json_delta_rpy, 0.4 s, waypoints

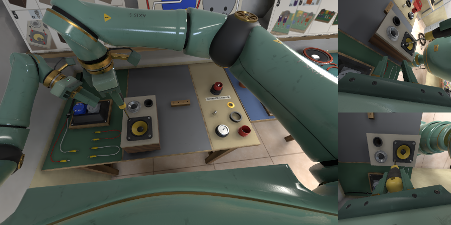R 387 137 276, 0 0 -100, -96 -29 0, 31. L 445 267 186, -25 -70 -67, -83 -20 52, 40. Base. Head -5 59. Camera 125 -5 597, 51 -4 -86, -9 -100 0

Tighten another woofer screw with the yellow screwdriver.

{"right": {"position": {"x": -2.7, "y": 0.5, "z": -0.5}, "rotation": {"roll": -0.2, "pitch": 0.1, "yaw": -34.4}, "grip": 0.01}, "left": {"position": {"x": 0.8, "y": 0.4, "z": -0.1}, "rotation": {"roll": -0.2, "pitch": 0.0, "yaw": -0.5}}, "base": {"forward": 0.3, "left": 0.6, "turn_left": 0.0}, "head": {"pan": 0.7, "tilt": -0.2}}
